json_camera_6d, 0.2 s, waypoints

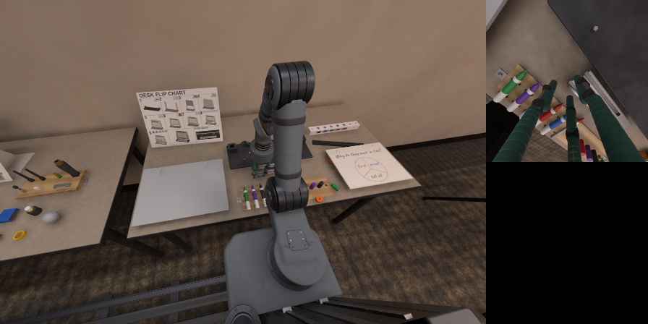R 79 55 831, 0 62 79, -21 -77 60, 43. Base. Camera 734, 0 -61 -79
{"arm": {"position": [0.079, 0.055, 0.831], "rotation": [-0.977, 0.169, -0.131, -0.214, -0.768, 0.603], "gripper": 0.043}, "base": [0.000, 0.000, 0.000]}

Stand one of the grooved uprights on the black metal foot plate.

{"arm": {"position": [0.077, 0.061, 0.839], "rotation": [-0.977, 0.168, -0.135, -0.215, -0.768, 0.603], "gripper": 0.043}, "base": [0.000, 0.000, 0.000]}
